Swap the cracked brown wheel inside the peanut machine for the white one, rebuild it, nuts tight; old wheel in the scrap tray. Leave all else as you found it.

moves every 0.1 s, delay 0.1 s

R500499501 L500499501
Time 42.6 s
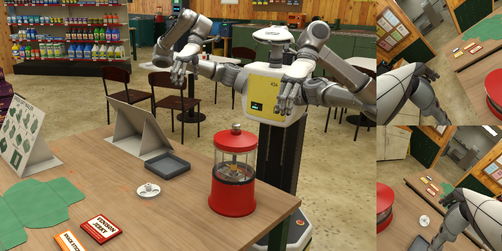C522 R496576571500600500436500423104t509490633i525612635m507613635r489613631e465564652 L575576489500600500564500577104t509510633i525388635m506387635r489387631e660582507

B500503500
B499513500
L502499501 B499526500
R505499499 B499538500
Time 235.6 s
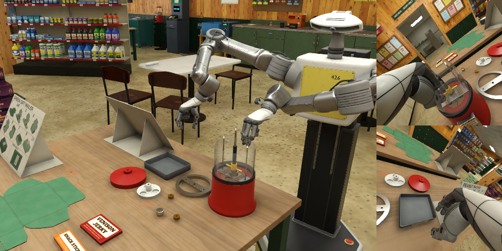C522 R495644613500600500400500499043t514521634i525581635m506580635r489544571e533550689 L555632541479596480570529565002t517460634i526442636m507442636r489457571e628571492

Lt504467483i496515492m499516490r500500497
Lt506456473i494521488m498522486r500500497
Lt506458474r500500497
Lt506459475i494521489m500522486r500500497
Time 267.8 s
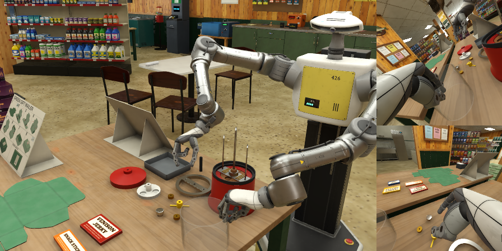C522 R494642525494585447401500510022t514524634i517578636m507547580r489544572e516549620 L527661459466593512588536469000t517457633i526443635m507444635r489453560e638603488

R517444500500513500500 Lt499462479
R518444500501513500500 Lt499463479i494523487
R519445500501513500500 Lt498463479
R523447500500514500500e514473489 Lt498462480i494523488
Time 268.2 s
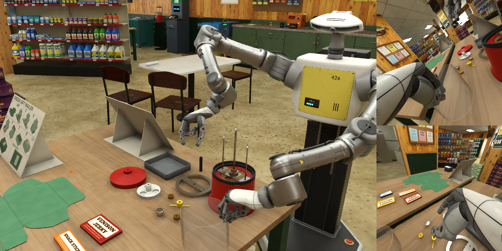C522 R500619526485585449404500528022t514524634i517578636m507547580r489544572e520538620 L527661459466593512588536469000t517457633i526443635m507444635r489453560e638603488

R531453501500515500500 Lt499462480i494522489
R542463501501515500500 Lt499462480i494521489
R551476501501515500500 Lt498462480i494522488
R556488502501515500500 Lt498462479i494523487
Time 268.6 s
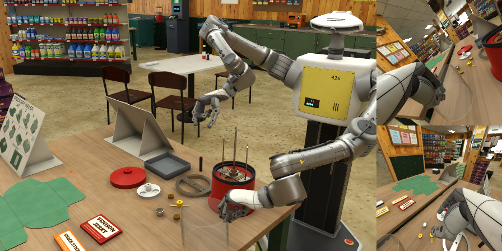C522 R514604527475585453412500548022t514524634i517578636m507547580r489544572e527528612 L528661459466593512588536469000t517457633i525442635m507444635r489453560e638603488

R558496502501514500500 Lt498463480
R556499502500512500500e521494457 Lt498462480
R550500502500511500500e520495462 Lt498462479i494521489
R537500502501508500500 Lt498462479
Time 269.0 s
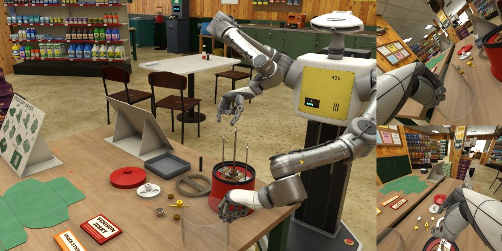C522 R533603527467584457421500561022t514524634i517578636m507547580r489544572e532525600 L528661458466593512588536469000t517457633i527443635m507443635r489453560e637603488

R524500501501505499500 Lt498462480i494521489
R511499501 Lt498462479i495523487
Lt498462479i495524487
Lt498462479i495523487
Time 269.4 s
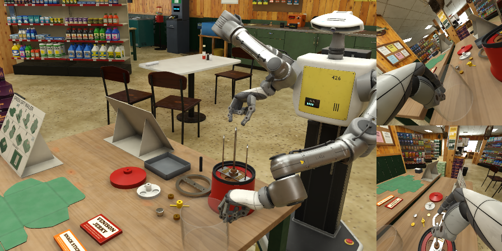C522 R541603528465585460425500566022t514524634i517578636m507547580r489544572e537524592 L528661458466593512588536469000t517457633i525443635m507444635r489453560e637603488

Lt498462479i494523488
Lt498462479
Lt498462479
Lt498462479i494522488
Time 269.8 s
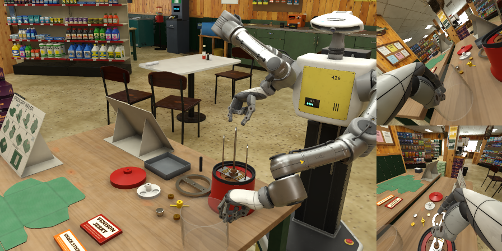C522 R541603528465585460425500566022t514524634i517578636m507547580r489544572e537524593 L528661458466593512588536469000t517457633i526443635m507444635r489453560e638603488

Lt498462479
Lt498462479
Lt498462479
R501499501 Lt498462479i495523487
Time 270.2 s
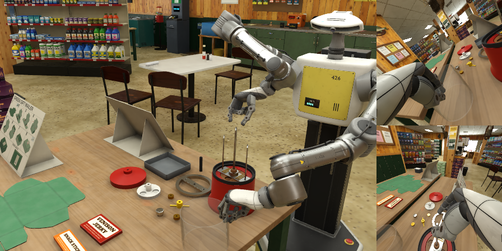C522 R541603528466585460425500566022t514524634i517578636m507547580r489544572e537524593 L528661458466593512588536469000t517457633i525443635m507444635r489453560e638603488

Lt498462479
Lt498462479
Lt498462479i495523488
R501499501 Lt498462479
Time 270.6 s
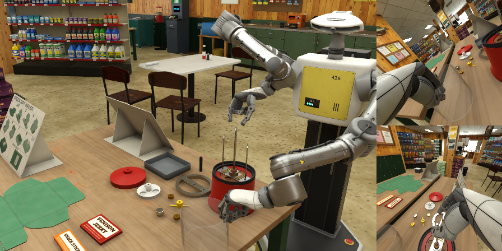C522 R541603528466585460425500566022t514524634i517578636m507547580r489544572e537524593 L528661458466593512588536469000t517457633i525443635m507444635r489453560e638603488

R501500501t500498500i500501500 Lt498462479
R501507501t499496500i499504500 Lt498462479
R501517502 Lt498462479
R500530501 Lt498462479
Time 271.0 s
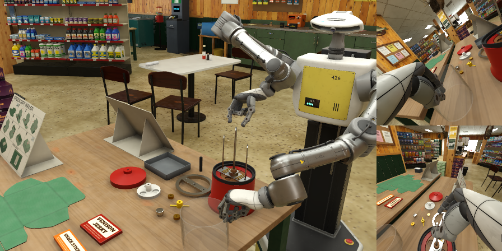C522 R541607528465585460425500566026t514521634i516581636m507547580r489544572e536526591 L528661458466593512588536469000t517457633i525443635m507444635r489453560e638603488

R500540501500501501500i500501500 Lt498462479
R501546501t500499500 Lt498462479
R502548501 Lt498462479
R502549501 Lt498462479
